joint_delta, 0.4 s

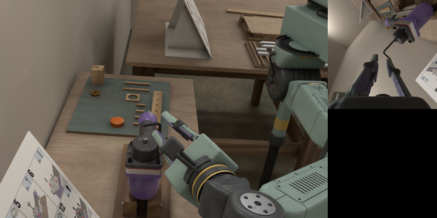R joints -75 95 80 55 4 108 37, 681 248 283, 5 -99 -10, 73 10 -68, 22. Torso joints 580. Camera 898 758 666, -32 -79 -52, -94 34 6

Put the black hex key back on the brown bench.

R481470536545456467445500
